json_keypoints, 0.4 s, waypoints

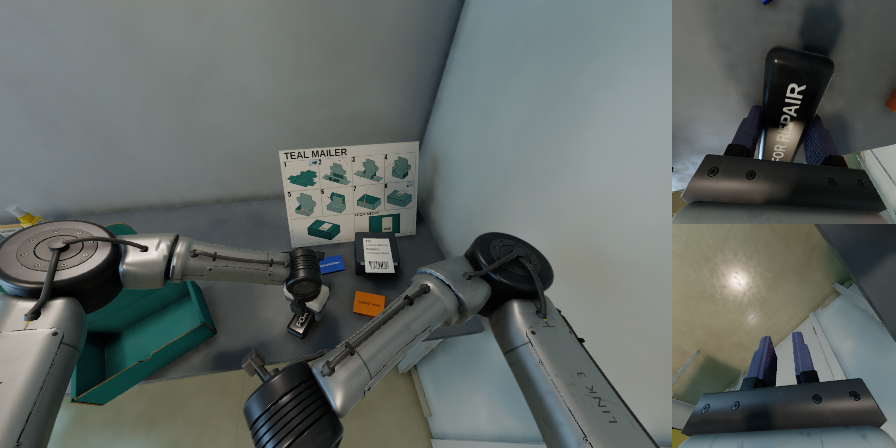R 250 40 898, 0 0 -100, 86 -50 0, 22. L 482 68 778, -1 0 -100, -44 -90 0, 52. Head 0 47. Camera 240 0 1356, 68 0 -73, 0 -100 0
{"right": {"points": [249.6, 40.3, 1018.3, 231.6, 50.5, 898.3, 268.2, 29.2, 898.4]}, "left": {"points": [482.9, 67.4, 898.1, 466.4, 35.4, 778.1, 498.3, 100.3, 778.2]}, "head": [-0.001, 0.821]}

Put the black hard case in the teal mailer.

{"right": {"points": [249.6, 40.4, 1018.4, 231.6, 50.6, 898.3, 268.1, 29.2, 898.5]}, "left": {"points": [482.8, 67.3, 918.5, 466.7, 36.9, 798.4, 497.8, 98.8, 798.6]}, "head": [0.002, 0.821]}
